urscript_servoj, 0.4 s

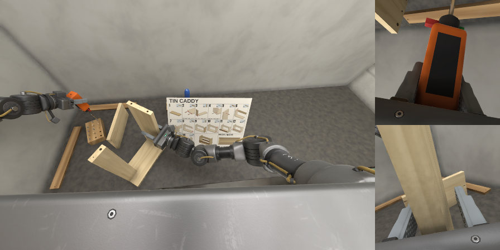R joints 39 8 -101 83 34 -5 -137, 466 182 183, 50 86 0, 86 -50 -1, 50. L joints 72 69 -100 73 -13 16 78, 634 545 222, 70 -33 -64, 42 91 -1, 42. Torso joints 866. Base. Camera 119 -2 767, 53 -2 -85, -3 -100 0
servoj([0.6788, 0.1312, -1.7614, 1.4420, 0.5956, -0.0926, -2.3970]) # right
rq_move(140) # right
servoj([1.2494, 1.2065, -1.7478, 1.2818, -0.2274, 0.2831, 1.3679]) # left
rq_move(158) # left
set_torso([0.866])
set_base([0.000, 0.000, 0.0000])

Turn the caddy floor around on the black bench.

servoj([0.6788, 0.1322, -1.7616, 1.4442, 0.5956, -0.0940, -2.3977]) # right
rq_move(229) # right
servoj([1.2515, 1.2090, -1.7476, 1.2868, -0.2295, 0.2804, 1.3677]) # left
rq_move(180) # left
set_base([0.000, 0.000, -0.0001])
